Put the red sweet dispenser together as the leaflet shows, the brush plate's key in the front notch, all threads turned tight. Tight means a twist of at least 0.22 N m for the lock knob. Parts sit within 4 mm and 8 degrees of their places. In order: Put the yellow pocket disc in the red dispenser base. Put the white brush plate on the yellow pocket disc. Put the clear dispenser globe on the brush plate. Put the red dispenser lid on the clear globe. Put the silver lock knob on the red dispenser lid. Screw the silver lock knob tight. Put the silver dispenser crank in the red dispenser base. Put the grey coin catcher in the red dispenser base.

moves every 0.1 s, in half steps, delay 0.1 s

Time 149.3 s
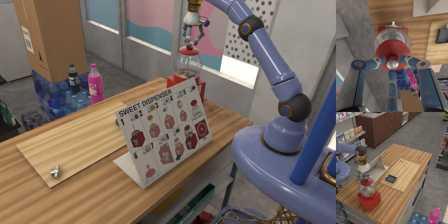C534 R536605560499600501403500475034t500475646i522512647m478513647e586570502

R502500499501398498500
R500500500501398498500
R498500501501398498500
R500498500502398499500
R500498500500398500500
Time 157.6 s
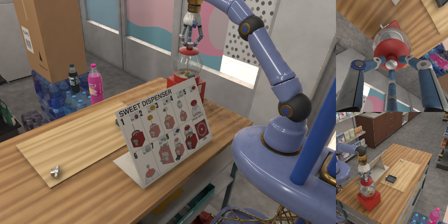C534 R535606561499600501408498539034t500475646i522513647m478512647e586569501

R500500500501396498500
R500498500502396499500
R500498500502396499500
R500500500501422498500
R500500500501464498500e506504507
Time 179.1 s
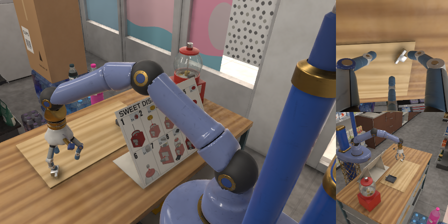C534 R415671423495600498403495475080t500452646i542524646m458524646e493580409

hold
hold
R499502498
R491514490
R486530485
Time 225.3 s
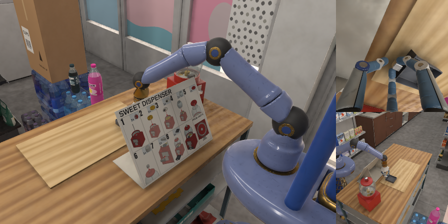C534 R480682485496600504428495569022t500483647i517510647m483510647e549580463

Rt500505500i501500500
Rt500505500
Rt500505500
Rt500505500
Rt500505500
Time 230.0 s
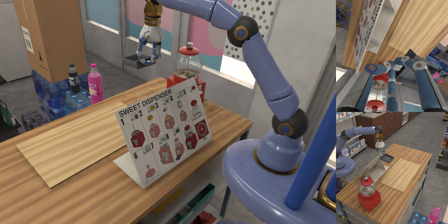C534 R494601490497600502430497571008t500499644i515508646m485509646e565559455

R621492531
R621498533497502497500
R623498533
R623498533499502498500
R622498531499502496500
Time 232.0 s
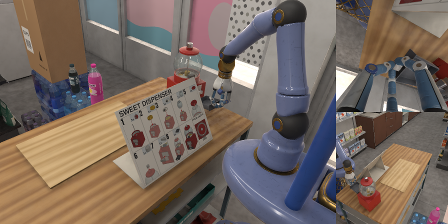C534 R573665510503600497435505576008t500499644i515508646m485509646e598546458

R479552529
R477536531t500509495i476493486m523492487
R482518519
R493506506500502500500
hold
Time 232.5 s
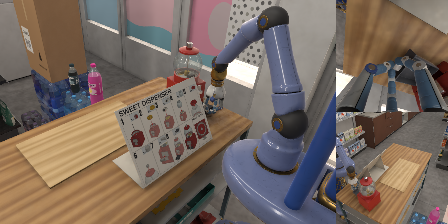C534 R568676516503600497435504576008t500499644i515508646m485509646e593554470

R500498500502500501500
hold
hold
R501500502
R497502505498500501500
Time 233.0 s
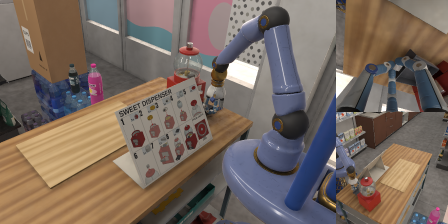C534 R568676516503600498436504576008t500499644i515508646m485509646e593554470

R496502507
R494502510
R494504508498500501500
R494502508
R494500510
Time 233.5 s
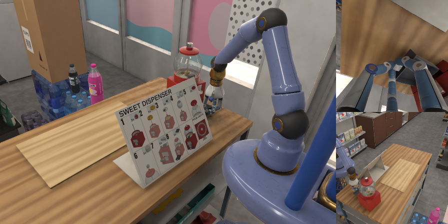C534 R567677518503600496436505577008t500499644i515508646m485509646e592556472

R494500508
R496498507
R502494506
R505492505
R507490504t500508495
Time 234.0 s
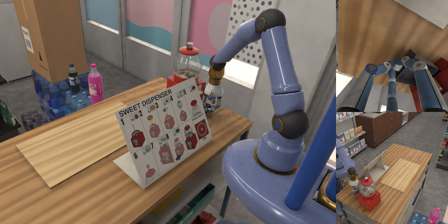C534 R566676520502600496436505576008t500499644i515508646m485509646e592557473

R505492505
R502496506
R496498507
R493504506502502501500
R495508504505502505500
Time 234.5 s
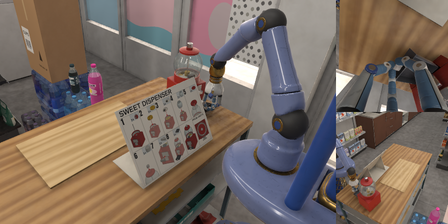C534 R566675522502600496436505577008t500499644i515508646m485509646e592556473

R496508501505502505500
R496508499505502505500
R496510499505502505500
R496508501508502506500
R496508499508502506500t500507496i476494486
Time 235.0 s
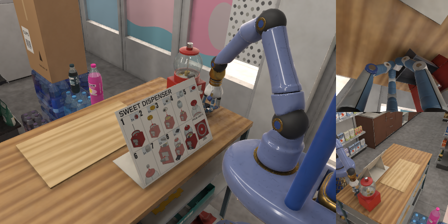C534 R565678522498600501437498578008t500499644i515508646m485509646e592557473

R496508499505502505500
R496508501505502505500
R496508501505502505500
R494506502505502505500
R493506504505502505500
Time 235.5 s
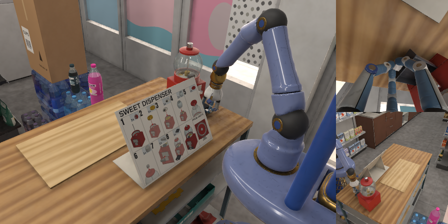C534 R563680523493600507439491579008t500499644i515509646m485509646e593556473

R493506504505504505500
R494506502505504503500
R494506502505502503500
R493506504505502505500
R495504504
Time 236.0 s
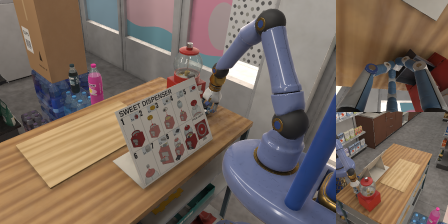C534 R561682524490599511442485580008t500499644i515509646m485509646e592557473

hold
hold
R490502515502500501500
R479502529t500503498i478495488m521494489
R479502529507498504500t500502499i481496490m519495490
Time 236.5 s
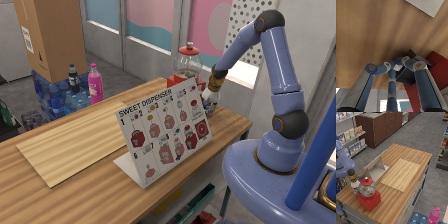C534 R559683526489599513442483580008t500499644i515509646m485509646e592558474

R484502523515498510500t500501500i482496491m517496491
R488502518521500517500t500501500i484497492m516497492
R486504518526500520500m515497493
R486504518529500521500t500500499i485497493
R488504518529500521500i486497493m514497494
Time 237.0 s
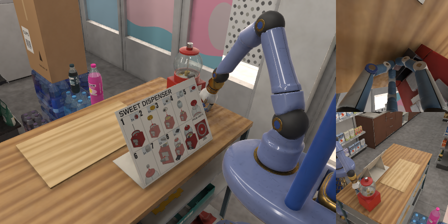C534 R554684533477593530445462575009t500498645i515509646m484509646e593559476

R488504518526500520500
R489504513521500517500t500500501
R493504506513500509500t500500501m513497494
R499502502505500503500i487497494
hold
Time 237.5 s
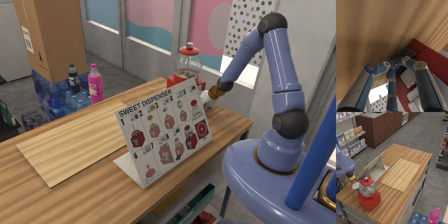C534 R551684537465582546451443566009t500497645i515509646m484509646e597561480

hold
R499502502
R497502505
R496502507
R494502508
R493502506
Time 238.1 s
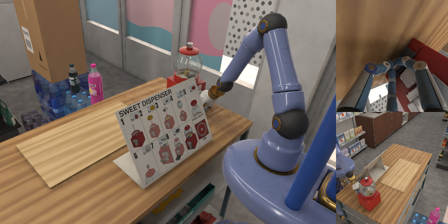C534 R551684538465582546452442566009t500497645i515509646m484509646e597562481

R494502508
hold
hold
R500500500
hold
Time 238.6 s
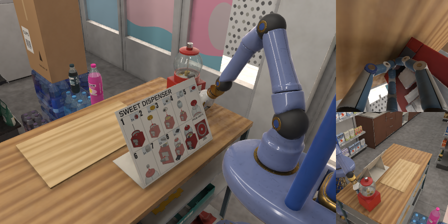C534 R550684539465582546452442566009t500497645i515509646m484509646e597562481

R501502502
hold
hold
hold
R500500500
hold
hold
hold
R500500500
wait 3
Ri490498496m510498496
Ri497499499m503499499
Ri501500500m499500500
Rt500498500i501501500m499501500
Rt500497500i501501500m499501500
Rt500496500i502501499m498501499
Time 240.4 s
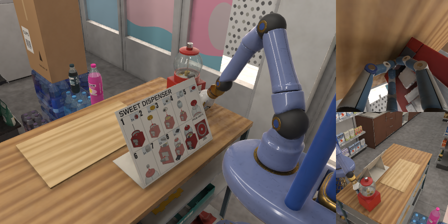C534 R550684538465582546452442566012t500497645i517509646m483510646e597562481

Rt500492501i505503500m495503500
Rt500484501i508505500m492505500
Rt500485501i506504501m494504501
Rt500489501i502501501m498502501
R500498500i499499500m501499500
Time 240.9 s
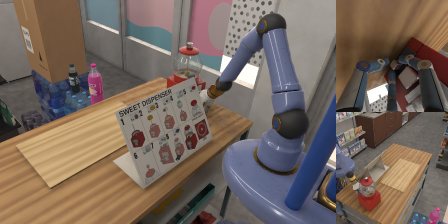C534 R550684539465582546452442566033t500481646i524514646m476514646e597562481

R503492495i497498500m503498500
R509484489i497498500m503498500
R517476479m503498500
R523466471
R529446461
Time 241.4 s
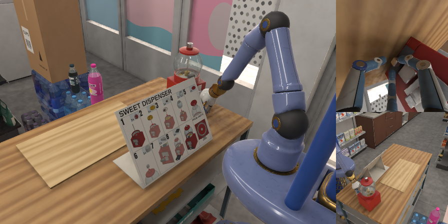C534 R552681536465582546452442566032t500477647i521512647m478513647e599559478

R533432454
R530438459
R523452469498500501500
R512472484
hold
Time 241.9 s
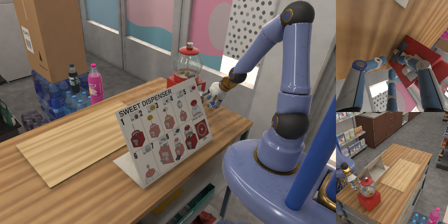C534 R560666525465582546452442566031t500477647i521512647m480512646e608547461

hold
hold
R499500498
hold
hold
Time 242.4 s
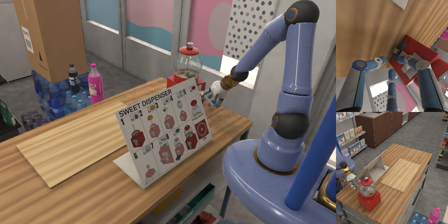C534 R561665525465582546452443566031t500477647i521512647m480512646e609546459

hold
hold
hold
hold
hold
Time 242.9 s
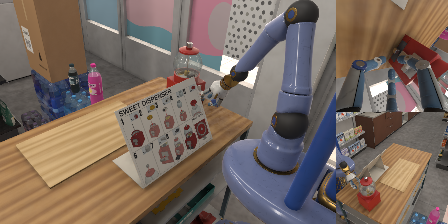C534 R561665525465582546452443566031t500477647i521512647m480512646e609546459

done
